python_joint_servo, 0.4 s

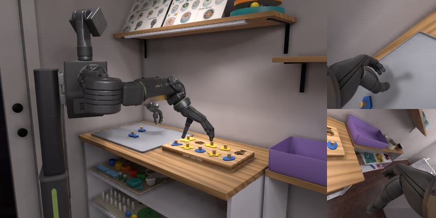R joints 113 97 -116 135 50 -77 74, 402 -399 218, 0 1 -100, 85 -52 0, 81, tips 13 -10 103, 18 89 104, 3 90 105, -11 90 102, -24 88 86. L joints 51 69 -70 105 35 -68 82, 516 392 89, 0 0 -100, -82 -58 0, 29, tips 12 -19 104, 20 -60 106, 5 -60 105, -8 -34 55, -18 -33 50. Torso joints 818. Base. Camera -11 -1197 480, 33 93 -18, 94 -34 -1
right.servo_j([1.969, 1.698, -2.031, 2.353, 0.877, -1.346, 1.294])
right.gripper.move(0.081)
right.move_thumb(0.013, -0.010, 0.103)
right.move_index(0.018, 0.089, 0.104)
right.move_middle(0.003, 0.090, 0.105)
right.move_ring(-0.011, 0.090, 0.102)
right.move_little(-0.024, 0.088, 0.086)
left.servo_j([0.886, 1.207, -1.222, 1.828, 0.610, -1.181, 1.436])
left.gripper.move(0.029)
left.move_thumb(0.012, -0.019, 0.104)
left.move_index(0.020, -0.060, 0.106)
left.move_middle(0.005, -0.060, 0.105)
left.move_ring(-0.008, -0.034, 0.055)
left.move_little(-0.018, -0.033, 0.050)
torso.move(0.818)
base.move(0.000, 0.000, 0.000)

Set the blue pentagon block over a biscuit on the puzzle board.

right.servo_j([1.969, 1.694, -2.032, 2.351, 0.876, -1.346, 1.295])
left.servo_j([0.755, 1.460, -1.211, 1.833, 0.649, -1.101, 1.641])
left.move_thumb(0.013, -0.019, 0.104)
left.move_index(0.020, -0.060, 0.105)
left.move_ring(-0.009, -0.034, 0.054)
left.move_little(-0.017, -0.033, 0.049)
